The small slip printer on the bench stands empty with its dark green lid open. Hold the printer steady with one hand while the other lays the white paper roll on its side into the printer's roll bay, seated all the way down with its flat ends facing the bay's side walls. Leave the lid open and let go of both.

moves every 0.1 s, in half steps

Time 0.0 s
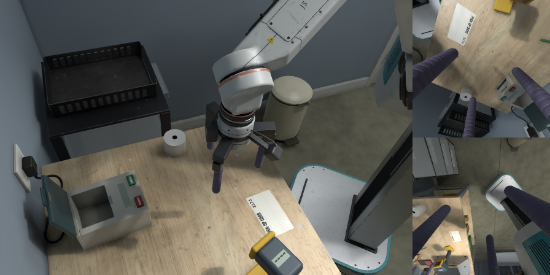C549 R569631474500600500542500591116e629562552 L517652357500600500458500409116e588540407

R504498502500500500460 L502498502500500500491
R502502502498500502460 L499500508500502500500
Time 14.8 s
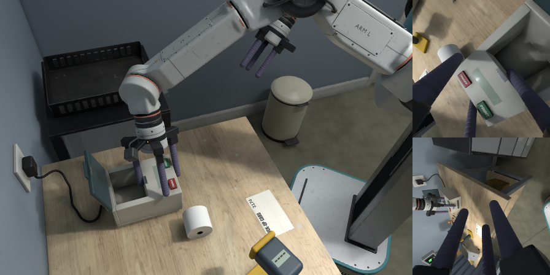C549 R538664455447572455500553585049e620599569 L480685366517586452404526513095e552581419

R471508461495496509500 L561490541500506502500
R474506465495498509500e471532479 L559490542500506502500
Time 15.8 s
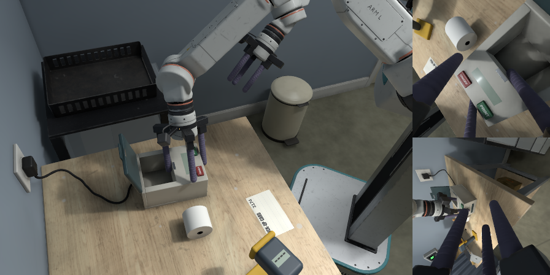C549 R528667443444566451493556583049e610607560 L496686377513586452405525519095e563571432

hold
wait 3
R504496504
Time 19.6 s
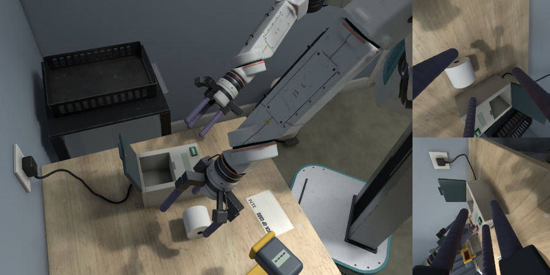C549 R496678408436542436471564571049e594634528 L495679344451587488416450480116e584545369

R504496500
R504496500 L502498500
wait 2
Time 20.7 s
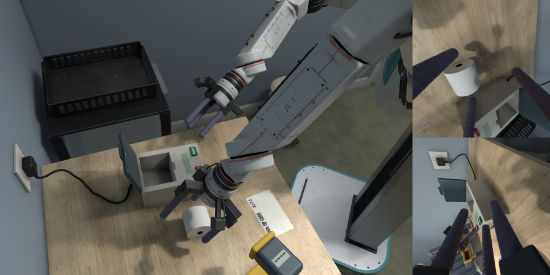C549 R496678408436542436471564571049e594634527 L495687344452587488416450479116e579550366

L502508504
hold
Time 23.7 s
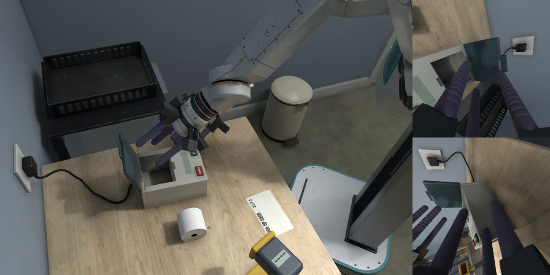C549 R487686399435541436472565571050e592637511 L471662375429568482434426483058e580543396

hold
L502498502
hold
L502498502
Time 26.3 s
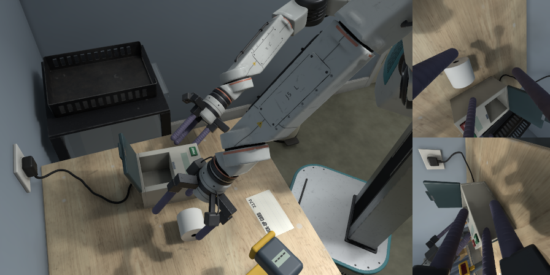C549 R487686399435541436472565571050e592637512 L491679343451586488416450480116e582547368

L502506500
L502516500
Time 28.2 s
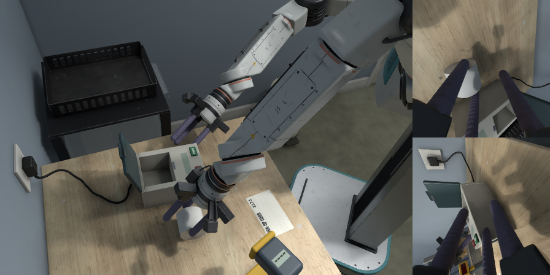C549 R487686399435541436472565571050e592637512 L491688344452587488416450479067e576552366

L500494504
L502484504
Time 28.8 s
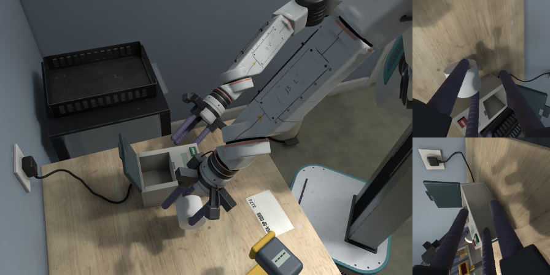C549 R487686399435541436472565571050e592637512 L490676346449585487418447480067e582546370

L493424549497500512500
L488434568496498515500
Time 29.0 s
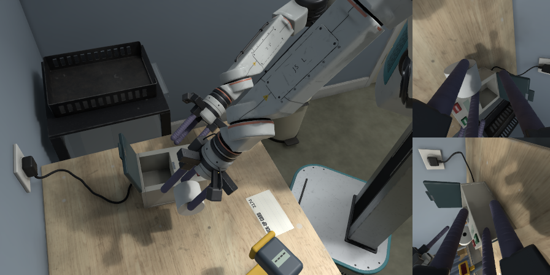C549 R487686399435541436472565571050e592637511 L489668352444582486421443480067e586542375

L485448580496498517500
L480462591494500521500e505488564
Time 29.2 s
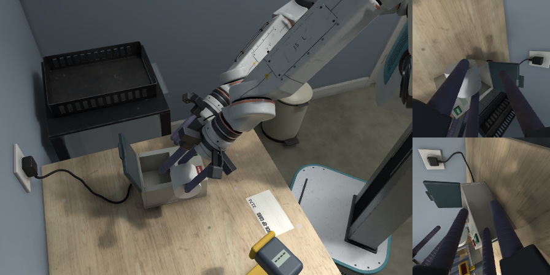C549 R487686399435541436472565571050e592637511 L487663362439578484425437481067e588539384

L474474589495500523500e497498559
L464484571496500519500e482508552
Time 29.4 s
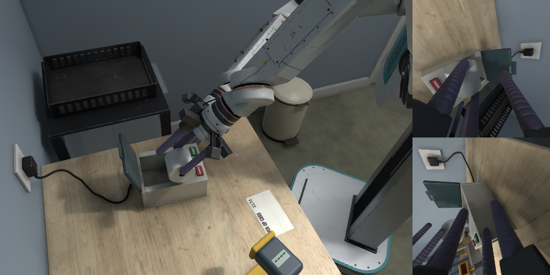C549 R487686399435541436472565571050e592637511 L484661371433572482430430482067e589538391

L453490550498500514500e470516540
L449496526499500508500e462520522
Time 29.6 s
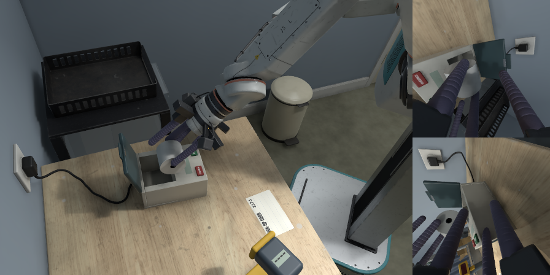C549 R487686399435541436472565571050e592637511 L478661376430569481434427482067e586540396

L450502506498500504500
L464502498
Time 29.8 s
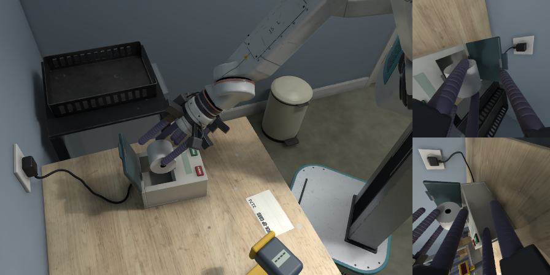C549 R487686399435541436472565571050e592637511 L472661376429568481434427483067e582542397

L479502496500500502500
L492498497
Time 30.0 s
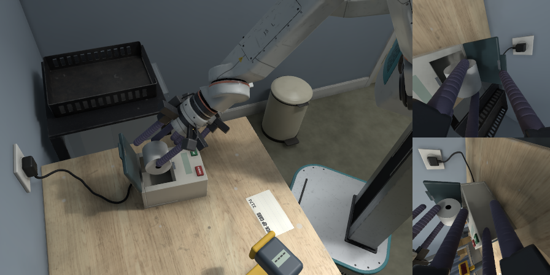C549 R487686399435541436472565571050e592637512 L470662375429568481434427483067e580543397

hold
hold
hold
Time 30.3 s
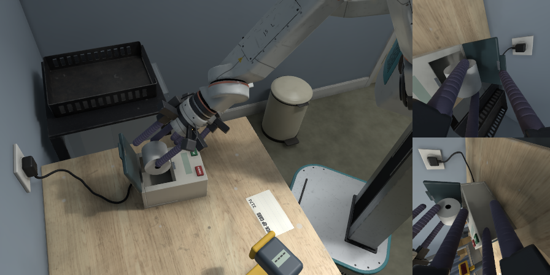C549 R487686399435541436472565571050e592637511 L470662375429568481435426483067e580544397

hold
L502514502
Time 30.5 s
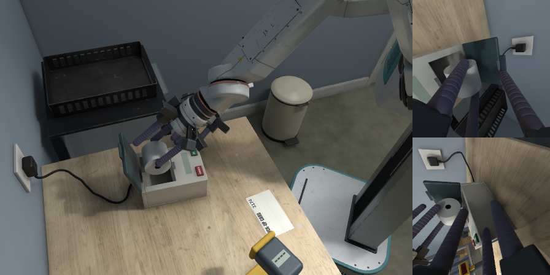C549 R487686399435541436472565571050e592637511 L470662375429568481435426483067e580544397

L502534502
L502552500
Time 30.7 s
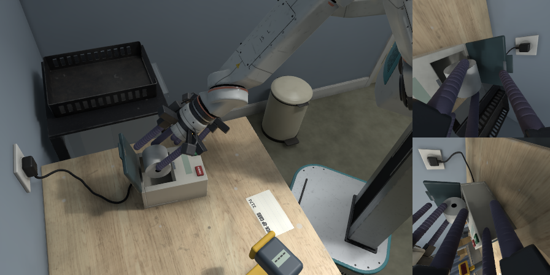C549 R487686399435541436472565571050e592637511 L470667375429568481435426483067e577545396

L502562500
L504558500
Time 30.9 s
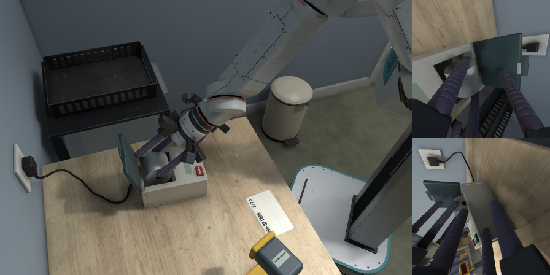C549 R487686399435541436472565571050e592637512 L470675375429568481434426483067e573549394

L504544500e467530480
L504532502
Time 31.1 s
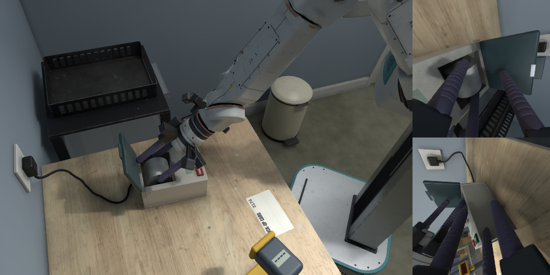C549 R487686399435541436472565570050e592637512 L470679375429568481435426482067e569552392

L504526502
L502518502
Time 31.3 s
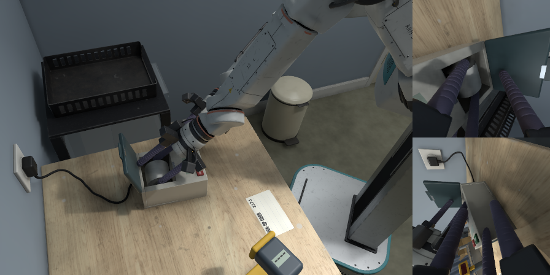C549 R487686399435541436472565571050e592637512 L470682375429568481435426483067e567554391

L502514502
hold
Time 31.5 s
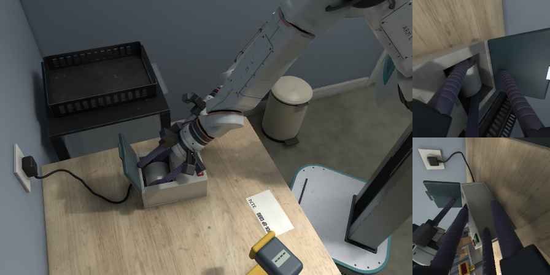C549 R487686399435541436472565571050e592637512 L470684375429568481435426483067e566555390

hold
hold
L502498500
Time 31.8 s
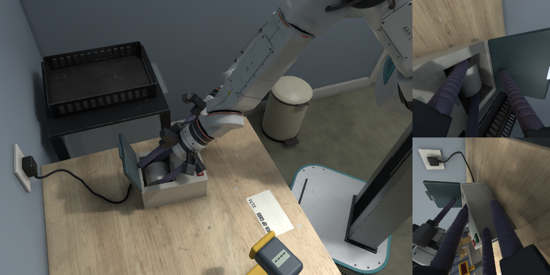C549 R487686399435541436472565571050e592637511 L470684375429568481435426483067e566555390

hold
hold
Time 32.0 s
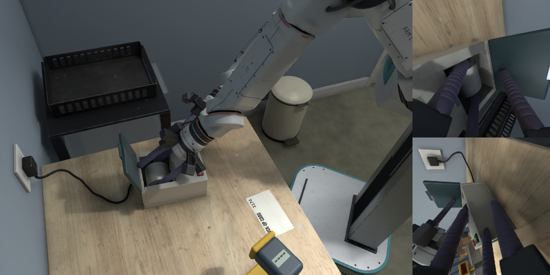C549 R487686399435541436472565571050e592637511 L470684375429568482435426482067e566555390

L502498500500500500520
L502496500
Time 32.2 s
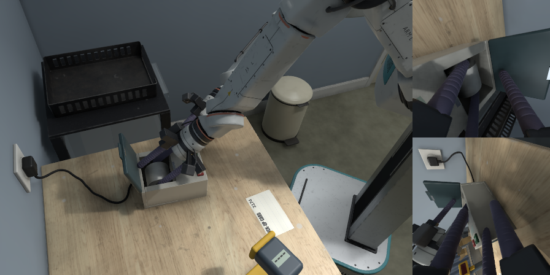C549 R487686399435541436472565571050e592637511 L470684375429568482434427482067e566555390

R506506503
R506504503
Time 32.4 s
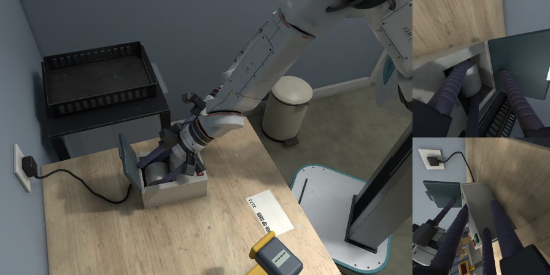C549 R487686399435541436472565571050e592637512 L470684375429568482434427482067e566555390

R506502503 L500496502
R511498507
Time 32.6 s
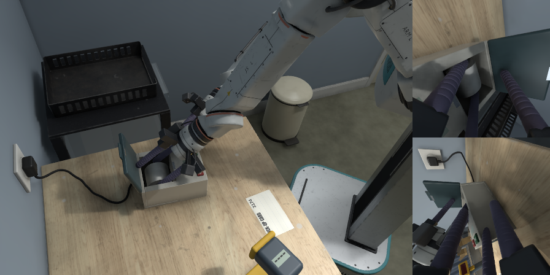C549 R487686399435542436472565571050e592636512 L470684375429568482434427482072e566555390

R518492514 L502496500
R531482527 L502494500
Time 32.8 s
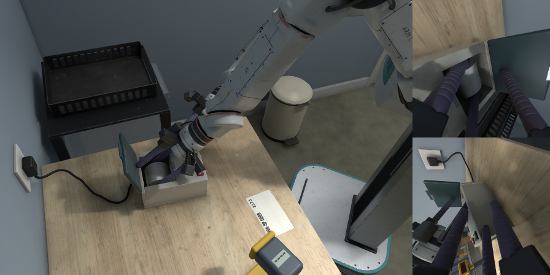C549 R489685401435542437472564571049e592636514 L470684375429568482434427482073e566555390

R545474541
R556472550e514502575 L498492498
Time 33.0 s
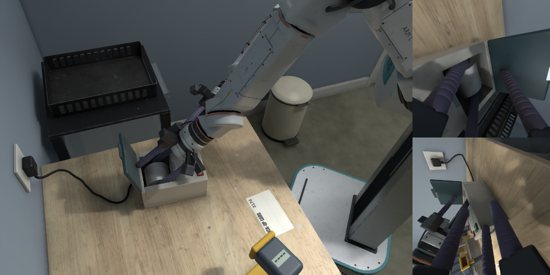C549 R494682406435542437472564572049e593636521 L470684375429568482434427482073e566555390

R558466554e521500580 L493492495
R556458550 L484490486498498502500
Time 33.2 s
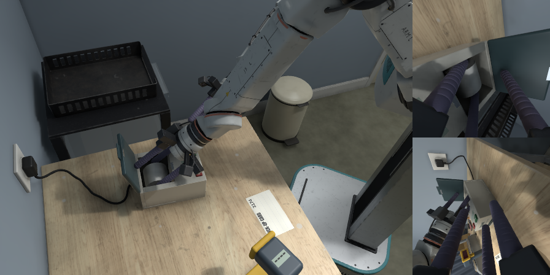C549 R500678412435542437472564572049e595637531 L469684374429568481435426482072e566555390

R549452543 L475490477498496500500
R536460530 L464490468500494500500
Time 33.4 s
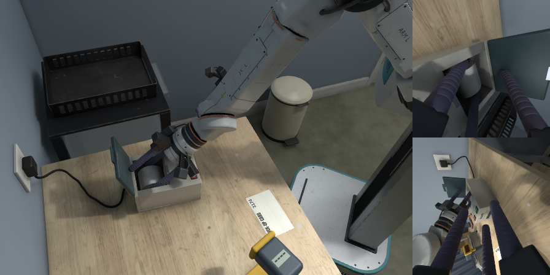C549 R504674416435542437472564572049e598634538 L465684371429567480435426482072e564557390

R524470519 L458490463500492500500
R513484509 L453492459500492498500
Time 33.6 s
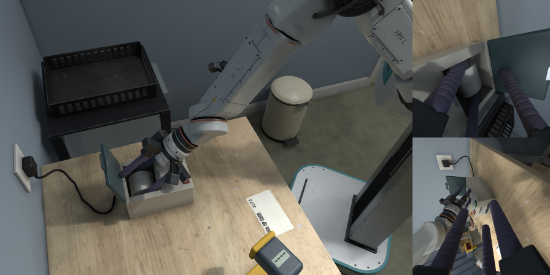C549 R506671418435542437472564572049e598632541 L459684367429567477436426479072e562559390

R506494503 L453490461500494498500
L453490457500494500500
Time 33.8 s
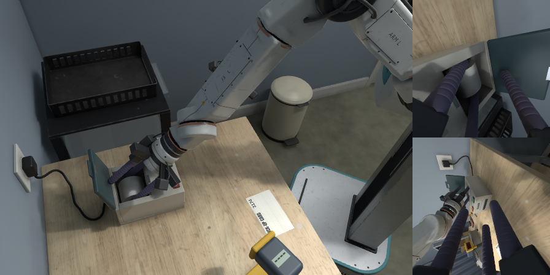C549 R506671418435543437472564572049e599631541 L453684362430567475437426478072e560562391

L453490457500492500500
L453490457502492498500
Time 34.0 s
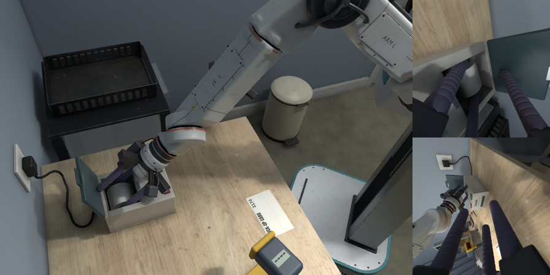C549 R506671418435543437472564572049e599631542 L448684357431567474437426476072e557566392

L453490461500494498500
L456490463500494500500
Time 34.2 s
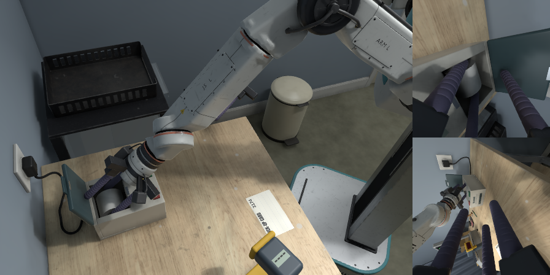C549 R506671418435543437472564572049e599631542 L442684352432567472438426474072e554570393

L462492468500494500500
L473494473
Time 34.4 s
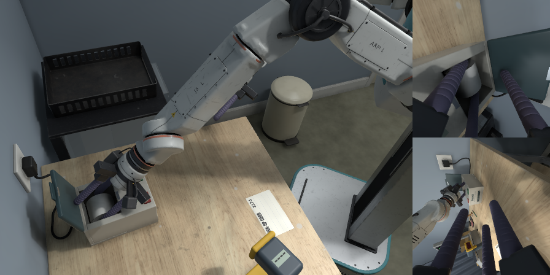C549 R506671418435543437472564572049e599631542 L437684349432567470439426473072e551574394

L484496482500498498500
L493498489
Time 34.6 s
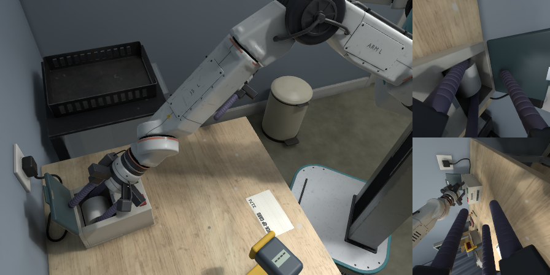C549 R506671418435543437472564572049e599631542 L435684347432567470439426472072e550577394

L499500494502498498500
hold
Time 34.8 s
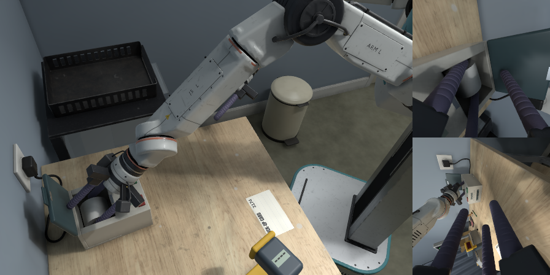C549 R506671418435542437472564572049e599631542 L435684347432567469439426472072e549578394

hold
hold
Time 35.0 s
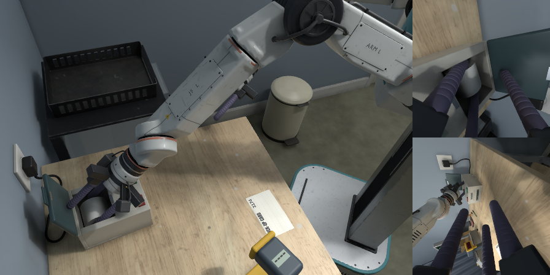C549 R506671418435543437472564572049e599631541 L435684347432567469439426472073e549578394

hold
hold
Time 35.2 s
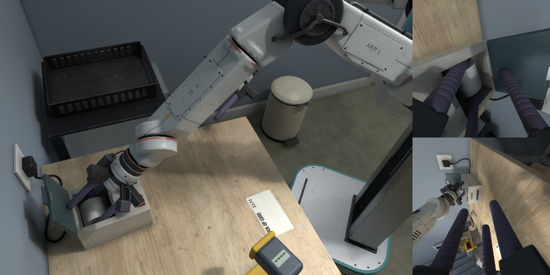C549 R506671418435543437472564572049e599631541 L435684347432567469439426472073e549578394

hold
hold
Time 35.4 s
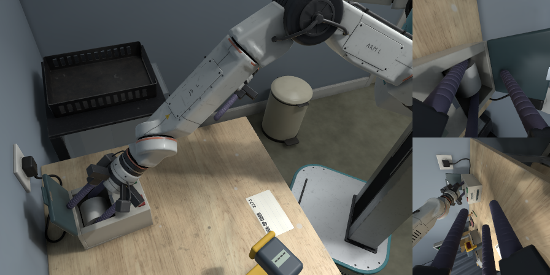C549 R506671418435543437472564572049e599631541 L435684347432567469439426472073e549578394

hold
L506500499502500498497
hold
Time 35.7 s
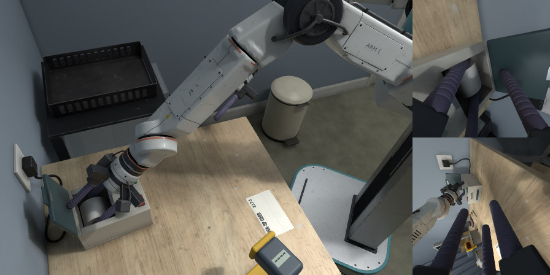C549 R506671418435543437472564572049e599631541 L435684347432567469439426472071e549578394

L508498499
hold
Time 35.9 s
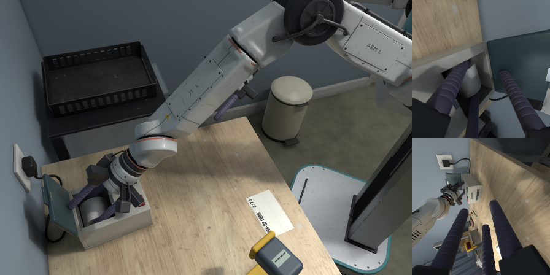C549 R506671418435543437472564572049e599631541 L435684347433567469439426472069e549578394

hold
hold
L506496501
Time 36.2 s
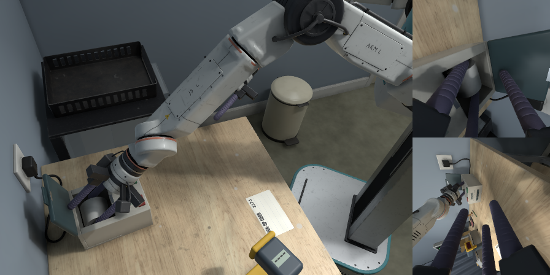C549 R506671418435543437472564572049e599631541 L435684347433568470439426472069e549578394

L506492501
L506484501
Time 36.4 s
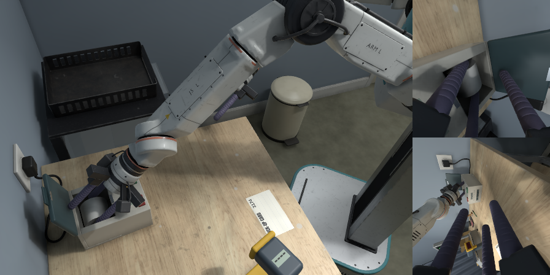C549 R506671418435543437472564572049e599631541 L435684347433568470438427471069e550577394

L506476501
L510460503
